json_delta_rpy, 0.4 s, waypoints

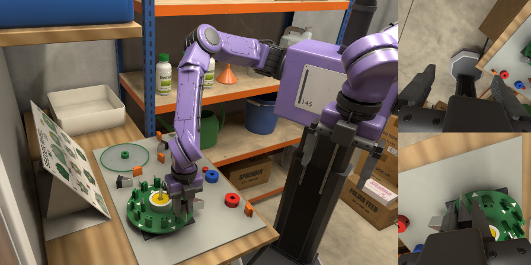R 566 -205 125, -1 0 -100, 87 -49 -1, 24. L 525 124 422, 0 0 -100, 0 -100 0, 94. Base. Camera 1067 184 770, -70 -49 -52, -61 79 7

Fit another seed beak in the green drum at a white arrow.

{"right": {"position": {"x": 18.3, "y": -10.2, "z": -13.5}, "rotation": {"roll": 0.2, "pitch": -0.5, "yaw": 4.8}, "grip": 0.00}, "left": {"position": {"x": -0.2, "y": -0.1, "z": 0.0}}, "base": {"forward": 0.2, "left": 0.0, "turn_left": 0.0}}
